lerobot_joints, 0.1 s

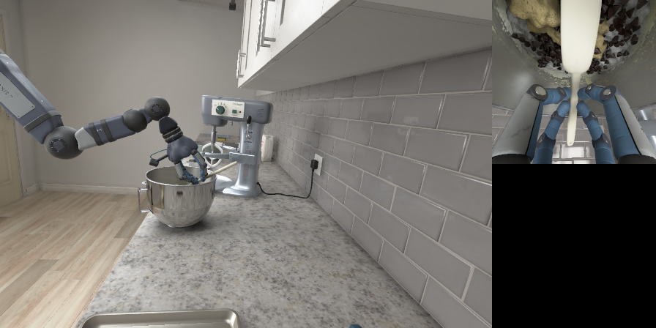R joints -100 31 92 0 -92 -45, -103 567 152, -9 51 -85, -80 47 37, 18, tips 0 -17 145, 17 1 144, 0 17 144, -18 -1 145. Torso joints 588. Base. Camera 694 631 396, -97 11 -22, 9 99 9
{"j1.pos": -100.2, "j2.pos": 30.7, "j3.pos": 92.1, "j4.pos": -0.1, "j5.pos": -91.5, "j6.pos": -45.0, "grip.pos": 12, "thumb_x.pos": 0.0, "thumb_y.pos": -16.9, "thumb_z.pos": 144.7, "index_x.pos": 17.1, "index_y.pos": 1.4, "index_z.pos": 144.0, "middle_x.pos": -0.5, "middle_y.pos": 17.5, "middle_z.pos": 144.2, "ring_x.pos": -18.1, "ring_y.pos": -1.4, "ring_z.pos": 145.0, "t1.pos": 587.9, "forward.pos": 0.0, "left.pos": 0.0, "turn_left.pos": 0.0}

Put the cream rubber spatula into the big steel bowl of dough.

{"j1.pos": -100.2, "j2.pos": 30.7, "j3.pos": 91.9, "j4.pos": -0.4, "j5.pos": -91.4, "j6.pos": -44.8, "grip.pos": 13, "thumb_x.pos": 0.0, "thumb_y.pos": -17.3, "thumb_z.pos": 144.2, "index_x.pos": 18.0, "index_y.pos": 0.9, "index_z.pos": 143.9, "middle_x.pos": -0.6, "middle_y.pos": 18.2, "middle_z.pos": 144.1, "ring_x.pos": -18.6, "ring_y.pos": -1.1, "ring_z.pos": 144.5, "t1.pos": 587.8, "forward.pos": 0.0, "left.pos": 0.1, "turn_left.pos": 0.0}
